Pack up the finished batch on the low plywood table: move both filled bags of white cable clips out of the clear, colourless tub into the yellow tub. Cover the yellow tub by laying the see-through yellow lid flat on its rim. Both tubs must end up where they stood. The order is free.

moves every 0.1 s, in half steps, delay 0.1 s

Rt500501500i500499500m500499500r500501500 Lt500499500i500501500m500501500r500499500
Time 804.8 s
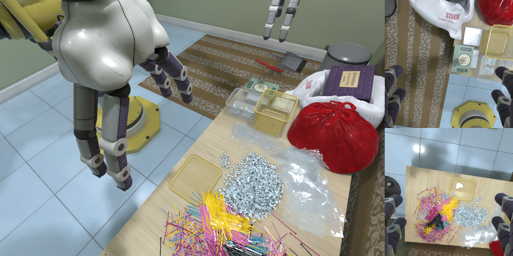C550 R471573315500600500545500589202t529383735i529616735m471616735r471384735e355507309 L587588464500600500455500411202t529617735i529383735m471383735r471617735e536522569

R501504502t500512500i500488500m500488500r500512500 L496502495t500488500i500512500m500512500r500488500
R502510503499500498500 L492506489r500488500
R505524506498502497500t500510499i500490499m500490499r500511499 L479512476500502497500t500490500i500511500m500511500r500489500
R506536511496504495500t500506499i500490499m500490499r500510499 L467518460502502496500t500494500i500511500m500511500r500489500
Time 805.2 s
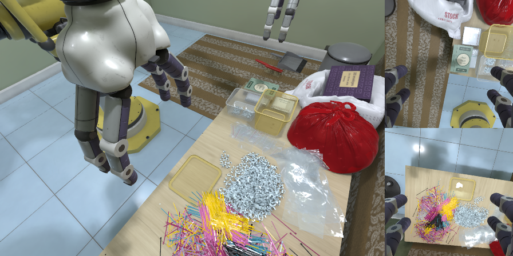C550 R471574316501600499545500589184t529395735i529605735m471605735r471395735e355508309 L585589463500600500455500411185t529605735i529395735m471395735r471605735e536523569

R509552516497504492500t500505500i500489500m500489500r500511500 L454526447504502495500t500495500i500511500m500511500r500489500
R513564520496504491500t500506500i500488500m500488500r500512500e490520487 L448532439504502495500t500495500i500511500m500511500r500489500
R514572522494504489500t500508500i500488500m500488500r500512500e488520487 L442534434504504495500t500493500i500511500m500511500r500489500
R514570522494504489500t500508500i500488500m500488500r500512500e490522487 L445532434502504496500t500492500i500511500m500511500r500489500
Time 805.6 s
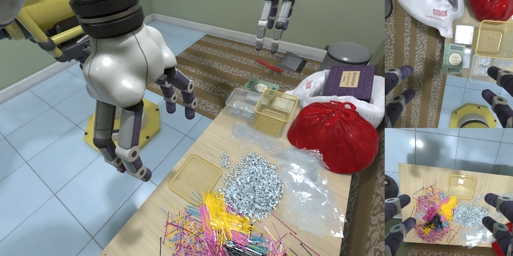C550 R474587320505600495548501587162t529403734i529591735m471591735r471409735e353511307 L575595451505600503454504412164t529598735i529408735m471408735r471592735e537523562

R513570523496504488500t500508500i500488500m500488500r500512500e489526486 L443530432502502496500t500492500i500511500m500511500r500489500
R514572522496504488500t500508500i500488500m500488500r500512500e492530486 L445532434502502496500t500491500i500511500m500511500r500489500
R514576522496504488500t500509500i500488500m500488500r500512500e493530488 L442534434502504496500t500491500i500511500m500511500r500489500
R514574522496504488500t500510500i500488500m500488500r500512500e494528489 L446534436502504496500t500491500i500511500m500511500r500489500
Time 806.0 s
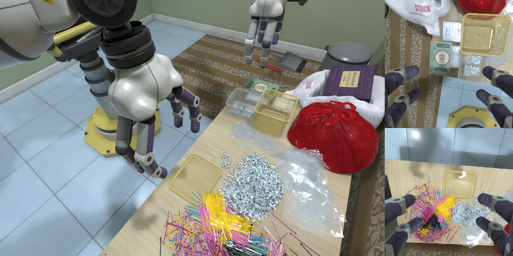C550 R478602324513599490552502586136t529414734i529576734m471576734r471425734e352517305 L563602436509599505452509413138t529586735i529423735m471423735r471577735e537523550

R513574523496504488500t500510500i500490500m500490500r500505500e498528491 L442534434502504496500t500491500i500512500m500512500r500488500
R514576522496506488500t500510500i500495500m500495500r500505500e502528493 L442532431501504494500t500490500i500512500m500512500r500488500
R514574522496506488500t500510500i500497500m500497500r500504500e502530493 L445532434501504494500t500490500i500512500m500512500r500488500
R514572522493504488500t500511500i500498500m500498500e505530494 L445532434500504497500t500491500i500512500m500512500r500488500
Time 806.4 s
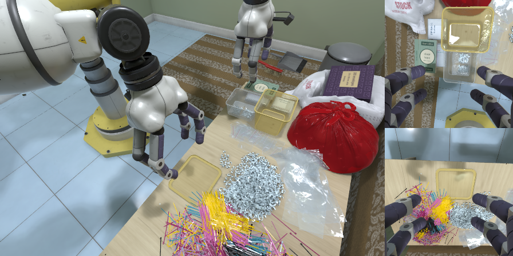C550 R481619329519597486556501583112t529427734i529565734m471565734r471433734e354522304 L551609422513599508451513414111t529574735i529437735m471437735r471563735e536523535

R511578522493504488500t500503500i500492500m500492500r500507500e508532497 L443542435500504497500t500489500i500512500m500512500r500488500
R511578517496504488500t500512499i500478497m500478497r500522497e508532497 L450548440501504494500t500489500i500512500m500512500r500488500
R509572516497504490500t500505500i500494500m500494500r500506500 L460558450501502494500t500488500i500512500m500512500r500488500
R507574512t500501501i500508501m500508501r500493501 L473572461500502497500t500488500i500513500m500513500r500487500e490524454
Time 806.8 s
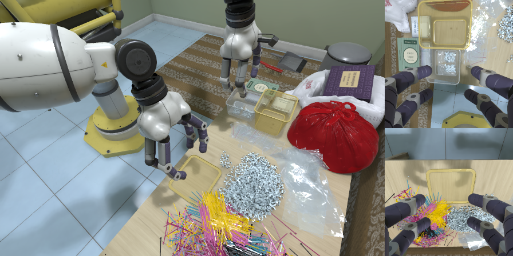C550 R484635333526594480559500581086t529439734i529551733m471551733r471448733e356529303 L539619408517598509449517416083t529560735i529452735m471452735r471548735e533526519

R505572506t500496501 L487582477t500488500i500511500m500511500r500489500
R501560502 L501574492t500487500i500506500m500506500r500494500
R500538500 L507556502t500487500i500503500m500503500r500497500
R500526500 L509536506t500496499i500506499m500506499r500494499
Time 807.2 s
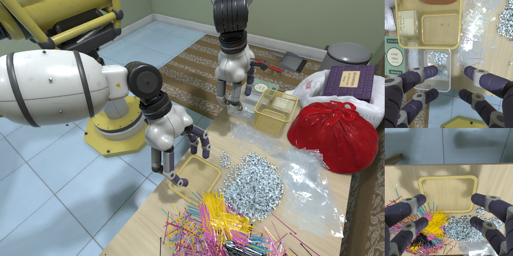C550 R485649334527594480559500581100t529437735i529563735m471563735r471437735e359537303 L537635404518598511449518416054t529543735i529464735m471464735r471537735e531533511

R500512500 L505518504t500489496i500519494m500519494r500481494
Lt500494498i500506498m500506498r500494498
Lt500488497i500511496m500511496r500489496
Lt500502502i500489503m500489503r500511503
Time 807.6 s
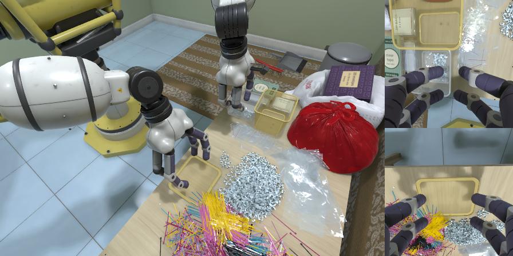C550 R485651334528594480559500581101t529437735i529563735m471563735r471437735e359539303 L538639404517598510449517416032t529533732i529475731m471475731r471525731e532535512

Li500494503m500494503r500506503
R498508501 L502506499t500495502i500498503m500498503r500502503
R498518501500498500500 L502516499t500491501i500502501m500502501r500498501
R498528501e503510500 L504526499t500496500i500504500m500504500r500496500
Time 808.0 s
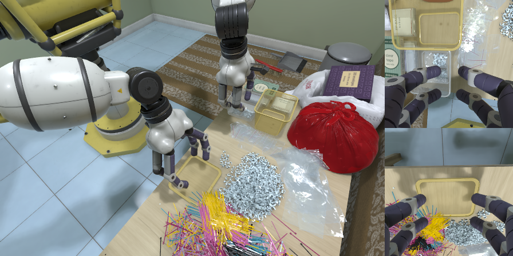C550 R485652334528594480559500581101t529437735i529563735m471563735r471437735e359539303 L538639404517598509449517416032t529529734i529471734m471471734r471529734e532536512

R498532501e507510502 L506532501t500501500
R500528503 L506536501499502498500t500494498i500511497m500511497r500489497
R498522501 L507538502t500499500i500501500m500501500r500499500
R500516500 L505530504t500492497i500511496m500511496r500489496
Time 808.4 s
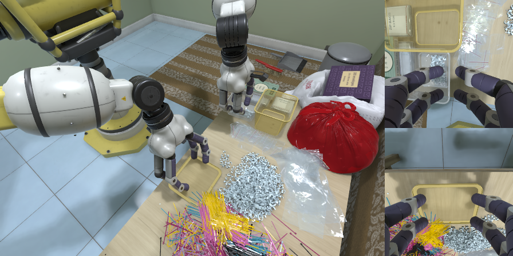C550 R485659335528594480558500581101t529437735i529563735m471563735r471437735e360542303 L539647404518598509448517416020t529524733i529478733m471478733r471522733e532539511

R500514500 L505524504t500501501i500498501m500498501r500502501
R500512500 L503516500t500495499i500507498m500507498r500493498
L501508502t500504502i500494503m500494503r500506503
L500500500
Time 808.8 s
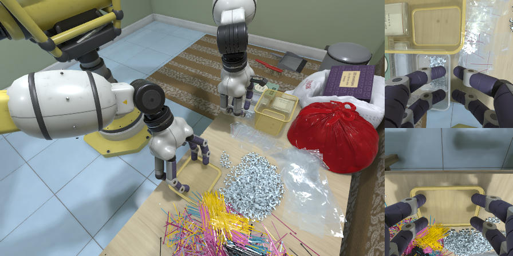C550 R485661335528594481558499581100t529437735i529563734m471563735r471437735e360544303 L540651405518598509448517416013t529521733i529482732m471482732r471518732e533542512

hold
hold
R498504501 Lt500499500i500501500m500501500r500499500
R492504506t500499499 L500506500t500495500i500505500m500505500r500495500
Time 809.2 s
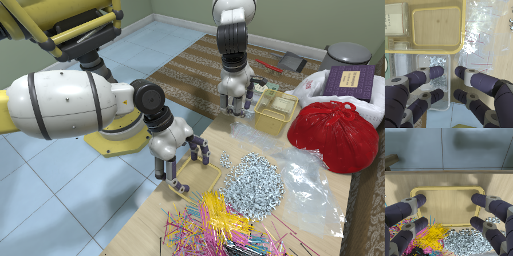C550 R485661335528594481558499581100t529437735i529563735m471563735r471437735e360544303 L540651405518598509448517416023t529525734i529476735m471476735r471524735e533542512

R486504511i500501500 L501512502
R479504516 L501510502t500495500i500505500m500505500r500495500
R475502517 Lt500495500i500505500m500505500r500495500
R470502520498500501500t500500501e493490498 Li500505500m500505500r500495500
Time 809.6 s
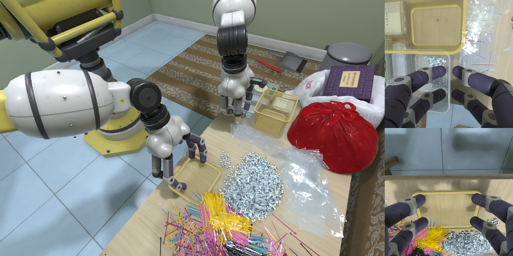C550 R482661337528594481558499581102t529436734i529563734m471563735r471437735e359544303 L540653405518598509448517416012t529519734i529482735m471482735r471518735e533543512

R470502520 Lt500495500i500505500m500505500r500495500
R473502521t500501501 Lt500495500i500505500m500505500r500495500
R475504519 Lt500495500i500505500m500505500r500495500
R475502519 L492494503t500496498i500508497m500507497r500493497
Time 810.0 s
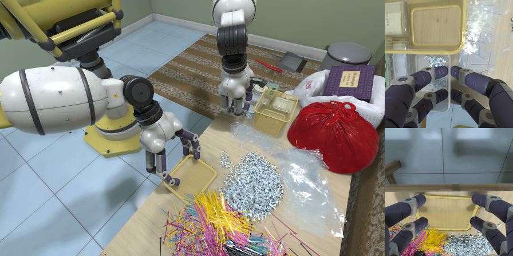C550 R476661341528594480558500581101t529437735i529564734m471563735r471437735e357542302 L540653405518598509448517416001t529513735i529486735m471487735r471513735e533543512

R475502519t501500500 L484482509t500486493i500523489m500522489r500478489
R478502517 L478458514497500502500t500476487i500537479m500536480r500465480
R481502512 L477434515494500505500t500473485i500539477m500539477r500461477
R489500506 L484414512489498508500r500462478e511460554
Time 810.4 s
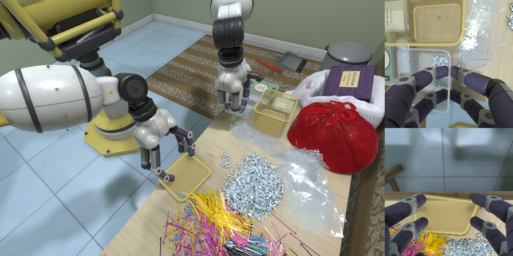C550 R470662345528594480558500581101t530437735i529564734m471563735r471437735e355542301 L537647407518598507448515416000t529511733i529490734m471489734r471510733e534540515

R497500502e501494502 L492402506482500513500t500475487e514462568
L500398503478500517500e515476579
Rt500499499 L504400502475500519500e514486585
L509400498471500522500e512490582
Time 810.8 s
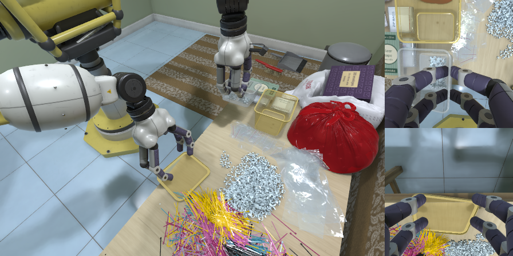C550 R470661346528594480558500581101t530437735i529564734m471563735r471437735e354542300 L535626408510599492447499415000t529511733i529490733m471489734r471510733e536533529

L515404496471500522500
L523422487471500522500
L530446477469500521500
L537464467469500521500
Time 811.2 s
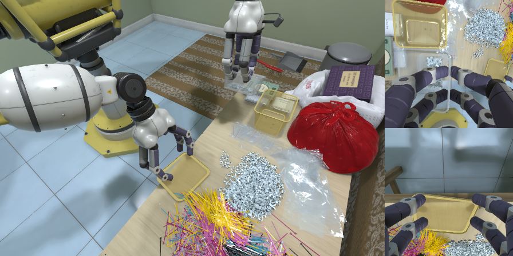C550 R470662346528594480558500581102t530436734i529564734m471563735r471437735e354541301 L537607405495596471449473418000t529511733i529490733m471489734r471510733e539532545

Rt499500501 L545476460469500521500
L550488457467498520500
L553492457466498518500
L554494459466498518500
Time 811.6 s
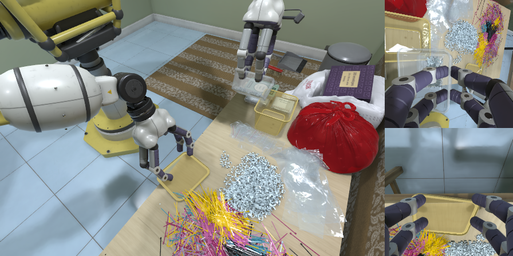C550 R469662346528594480558500581102t529437735i529564734m471563735r471437735e355541301 L546602395481585451455448427000t529511733i529490733m471489734r471510733e540542551

L554498462466498518500
L555504463466498518500
Rt501500500 L555506466466498518500e498564501
L551508468468496517500
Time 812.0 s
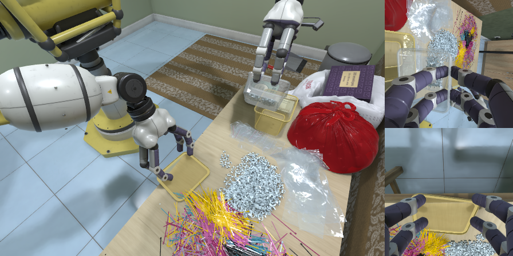C550 R470661346528594480559500581102t529437735i529564734m471563735r471437735e355541301 L556600386469568434464427442000t529511733i529490733m471489733r471510733e540555552

L546510475471496515500
L533510485478498511500
L521508494486496505500
L509504498494496502500
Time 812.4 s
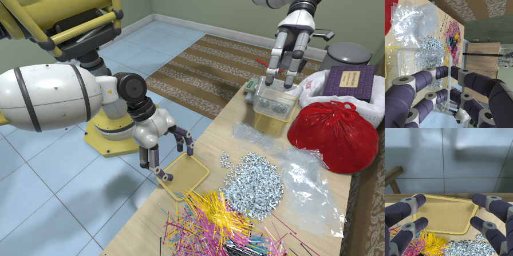C550 R470662346528594480558500581102t530437735i529564734m471563735r471437735e355541301 L565601381463552423473415456000t529511733i529490733m471489733r471510733e539567549

hold
L502500499
L501500502499498498500
hold
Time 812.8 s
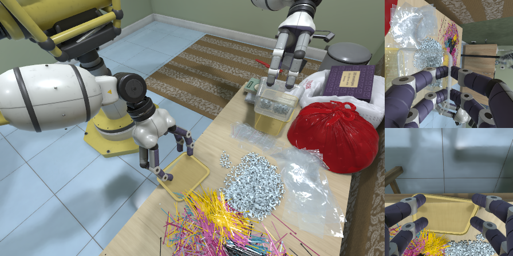C550 R470662346528594480558500581102t530437735i529564734m471563735r471437735e355541301 L565601381464551422474414456000t529511733i529490733m471489733r471510733e539569550

R500500500 L500500500
hold
hold
hold
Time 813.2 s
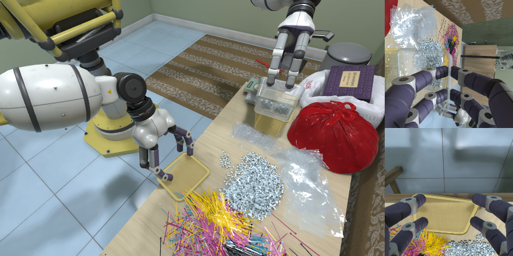C550 R470662346528594480558500581102t530437735i529564734m471563735r471437735e354541301 L565601381465551421473414457000t529511733i529490733m471489733r471510733e539569551

L499500498
Rt499500499
hold
hold
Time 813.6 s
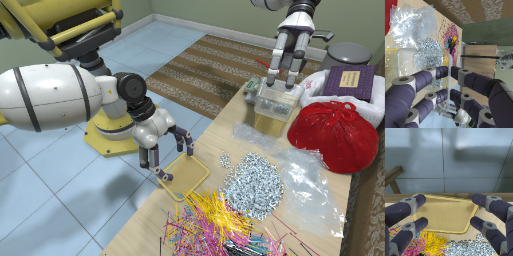C550 R470661346528594480558500581101t529437734i529564734m471563735r471437735e355541301 L565601381465551421473414457000t529511733i529490733m471489733r471510733e539569550

hold
L500500500500502500500
Rt501500501
hold
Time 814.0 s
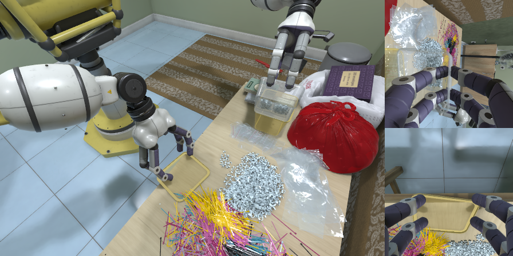C550 R470661346528594480558500581102t529437734i529564734m471563735r471437735e355541301 L565601381464551422473414457000t529511733i529490733m471489733r471510733e539569550

hold
hold
hold
hold
